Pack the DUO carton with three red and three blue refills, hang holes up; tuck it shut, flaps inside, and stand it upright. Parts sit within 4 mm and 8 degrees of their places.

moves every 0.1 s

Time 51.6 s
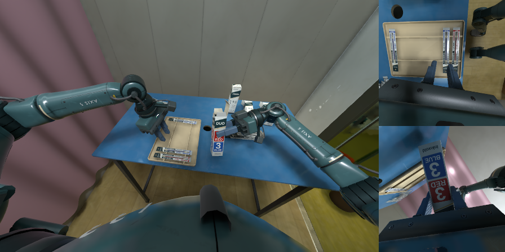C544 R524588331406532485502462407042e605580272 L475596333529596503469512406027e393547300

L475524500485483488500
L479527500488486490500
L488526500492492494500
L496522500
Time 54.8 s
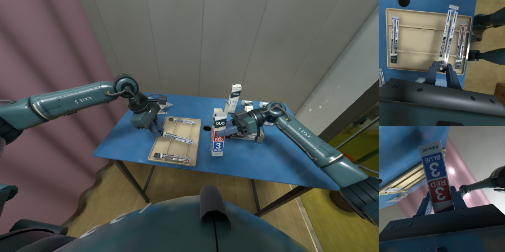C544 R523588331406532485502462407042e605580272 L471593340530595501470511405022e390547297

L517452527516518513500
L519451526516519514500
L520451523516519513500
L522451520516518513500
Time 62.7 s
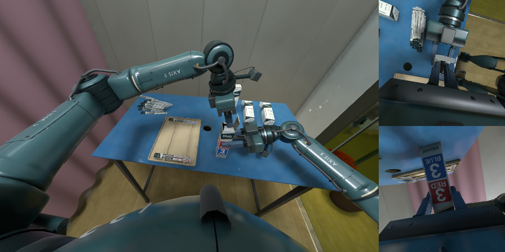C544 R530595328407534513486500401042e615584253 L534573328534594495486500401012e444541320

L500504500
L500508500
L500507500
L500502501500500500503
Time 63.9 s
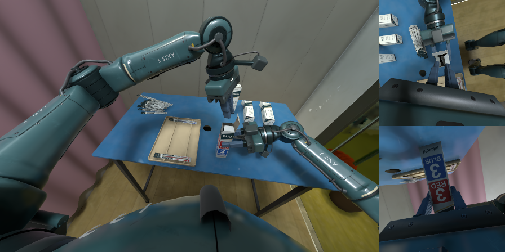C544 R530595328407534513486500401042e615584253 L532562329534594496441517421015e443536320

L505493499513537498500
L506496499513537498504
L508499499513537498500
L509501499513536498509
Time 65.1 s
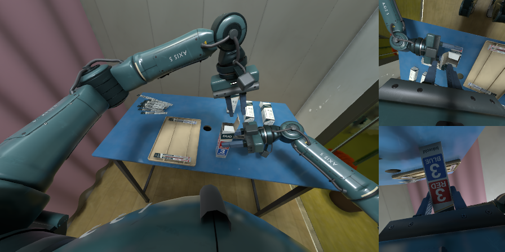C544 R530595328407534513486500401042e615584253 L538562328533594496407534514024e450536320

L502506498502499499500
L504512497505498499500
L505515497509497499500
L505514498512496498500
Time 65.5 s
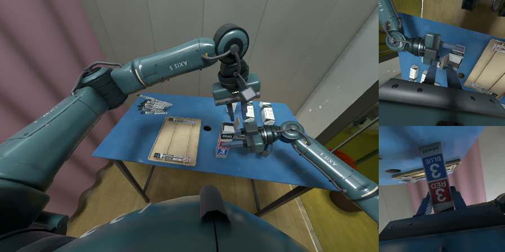C544 R530595328407534513486500401042e615584253 L539566327535594506407534514024e449537320

L504512498512495498500
L502510498509496497494
L497504499506497492500
L492501501503498487500
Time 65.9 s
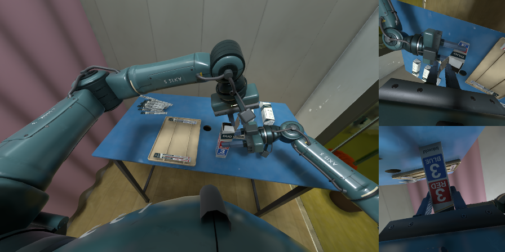C544 R530595328407534513486500401042e615584253 L539569327542589519409540513018e445539320

L491500503500499486500
L493502503499500489500
L494503503499500491500
L493504504498500493500
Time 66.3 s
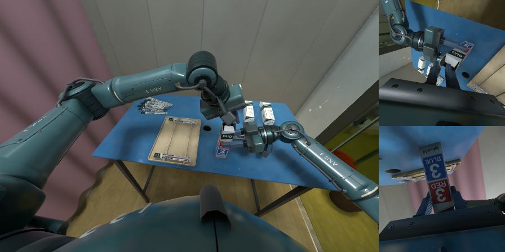C544 R530595328407534513486500401042e615584253 L536570328555581519417554513018e434545319

L493504504496502496500
L494504502493505498500
L496505501490507500500
L497507501488508502500
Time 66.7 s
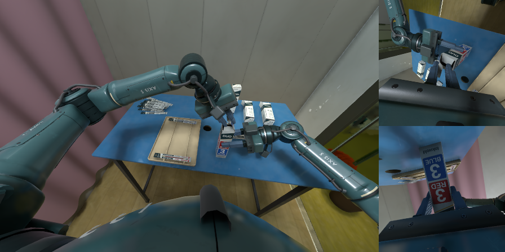C544 R530595328407534513486500401042e615584253 L534572329558581505419557512018e430549318

R500501499 L498504500489507502500
L497500499491506502504
L493498500496504505500
L489497502500501511500
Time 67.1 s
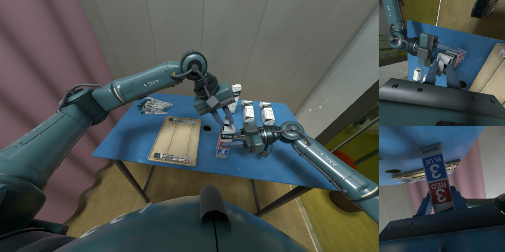C544 R530595327407534513486500401042e615584253 L532572329553584493417554513022e432550318

L490498502503500519500
L492501501504500527500
L495504501504500530500
L496506501504500528500
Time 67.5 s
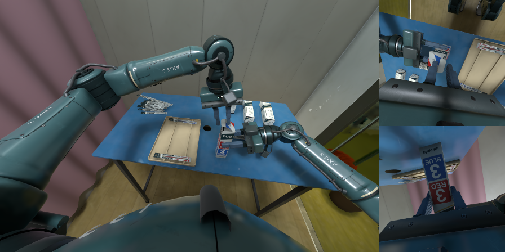C544 R530595327407534513486500401042e615584253 L529573329519598497403519514022e444538320

L497505501503500519500
L499502500502500509500
L500501500501500503500
hold
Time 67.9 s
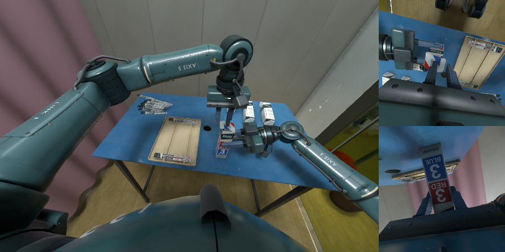C544 R530595327407534513486500401042e615584253 L528574329505600500401505515022e452534320

hold
L501500500500500500500
hold
hold
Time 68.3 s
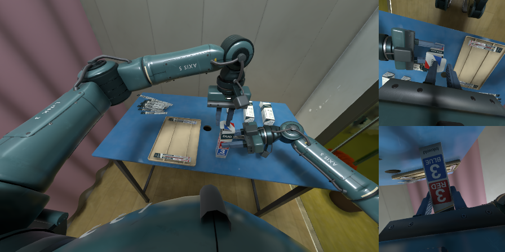C544 R530595327407534513486500401042e615584253 L528574329505600500401505515022e452533319

hold
L502502500500500502500
L504504500
L504504500499499494500
L502503500497499484500
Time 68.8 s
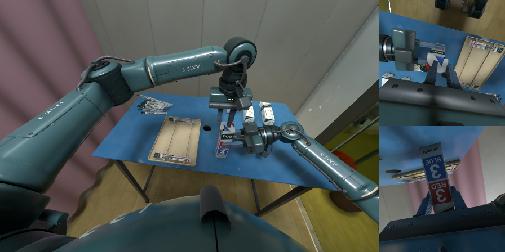C544 R530595327407534513486500401042e614584253 L530575329507600499401507514022e453534320

L500501500497500481500
L502501500497500483500
L503499499498500488500
L502498500499500492500
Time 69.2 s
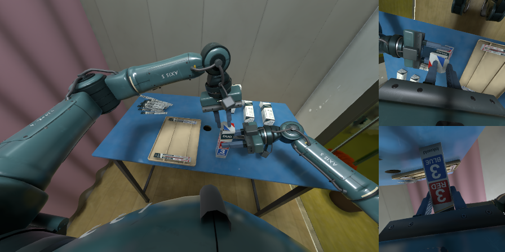C544 R530595327407534513486500401042e615584253 L530575329530595496406530513022e442541320

L502496499500500496500
L502495500
L503494500500500501500
L503494500500500503500
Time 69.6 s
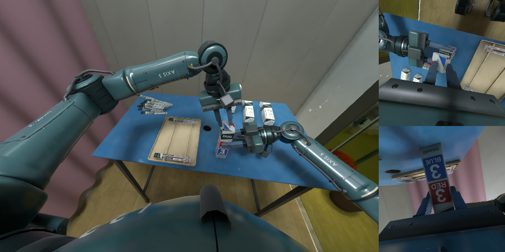C544 R530595327407534513486500401042e615584253 L531573329533594496407533513022e441541320

L503497500501500507500
L504499499502500512500
L503503499502500515500
L502506500502500515500
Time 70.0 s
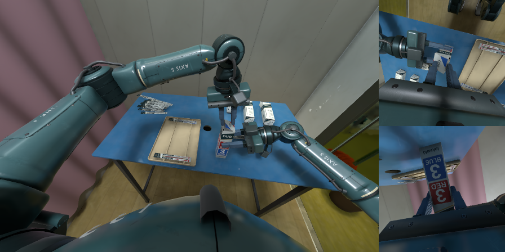C544 R530595327407534513486500401042e615584253 L532573328518598497403518514022e450536320

L500507501502500512500
L500506500501500508500
L500504500501500504500
L500502500
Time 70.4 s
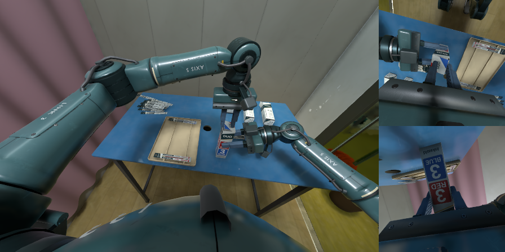C544 R530595327407534513486500401042e615584253 L533575329505600499401505514022e456534319

L498501501
L496500501
L494499501
L494498501499500499500
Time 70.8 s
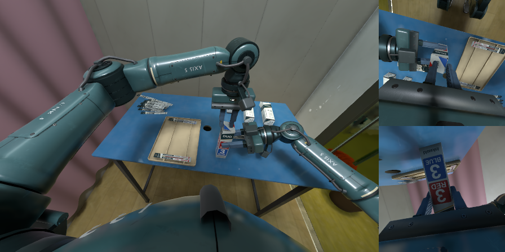C544 R530595327407534513486500401042e615584253 L531575329505600499401505514022e455534319

L495498501
L496498500
hold
hold
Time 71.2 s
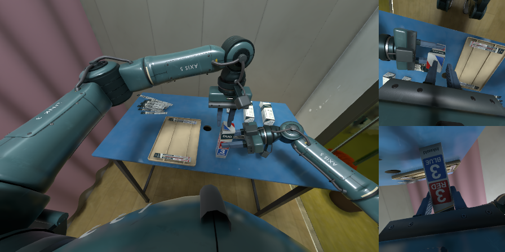C544 R530595327407534513486500401042e615584253 L529574329506600499401506514022e453534319

hold
R500500500500500500514 L500499501
hold
L499500500
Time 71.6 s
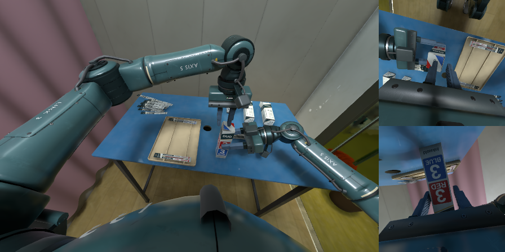C544 R530595327407534513486500401056e615584253 L529574329506600499401506514022e453534319

hold
L500504500
L500506500
L500506500
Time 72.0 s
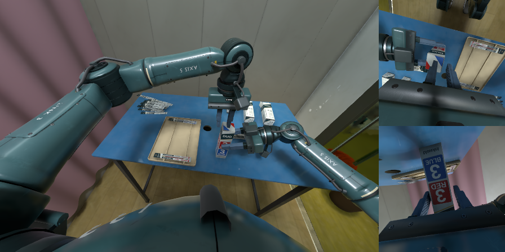C544 R530595327407534513486500401056e615584253 L529576329506600499401506514022e453534319

L500505500
hold
hold
L500503500
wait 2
R510497499 L499491500500500500500
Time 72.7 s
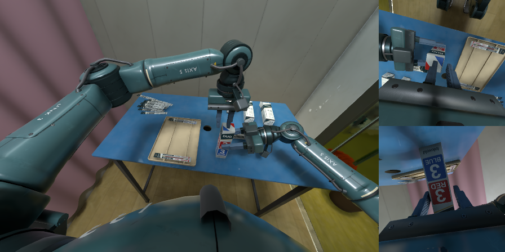C544 R530595327407534513486500401056e615584253 L529576329506600499401506514022e453535320

R521492497 L496480499500500499500
R532486495 L483473498499500494500
R536481494 L468475497498500489500
R536477495 L459480497498500486500
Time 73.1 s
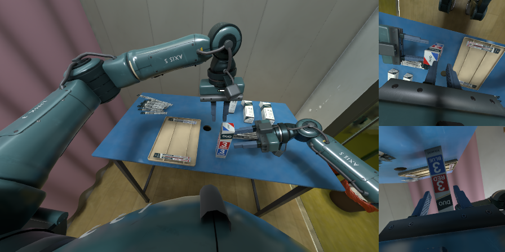C544 R542590326407534513486500401056e620579249 L522567329515599498402515514022e442533320

R532477495 L460484496498500486500
R525481496 L469488497498500489500
R516487498 L479492498498500493500
R508493499 L490497499499500497500
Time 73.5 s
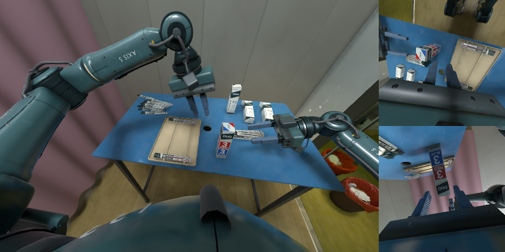C544 R553582324407535513486500401056e624573245 L509562327531595496406531513022e423536317

R503498500 L497499500
hold
hold
hold
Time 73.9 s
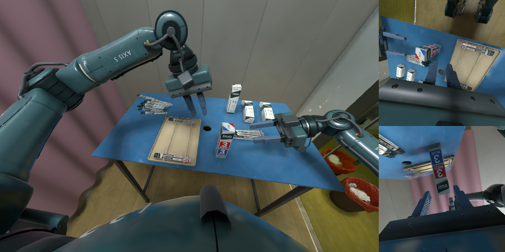C544 R553582324407534513486500401056e624573245 L508561327531595496406532513022e422537317

hold
hold
hold
hold
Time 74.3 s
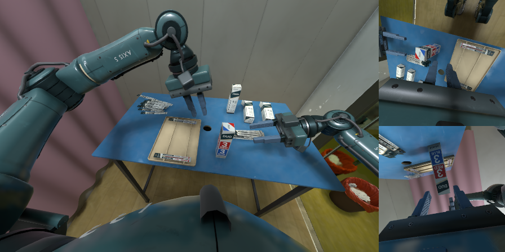C544 R553582324407534513486500401056e624573245 L508561327531595496406531513022e422537317

hold
hold
hold
hold
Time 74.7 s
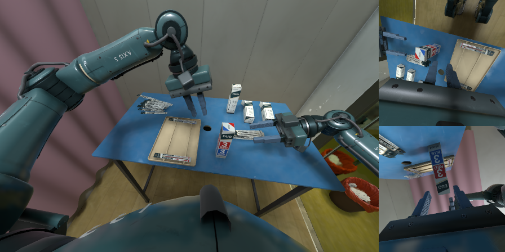C544 R553582324407534513486500401056e624573245 L508561327531595496406531513022e422537317

done
